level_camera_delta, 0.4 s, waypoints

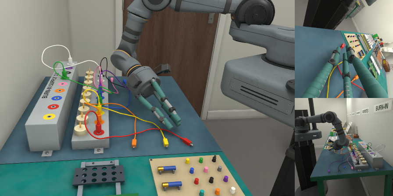R 101 372 606, 57 42 -70, 27 -91 -32, 23. Base. Camera 415, 3 44 90, 100 -6 0

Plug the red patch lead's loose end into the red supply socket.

R527515465501499499500 B500500500
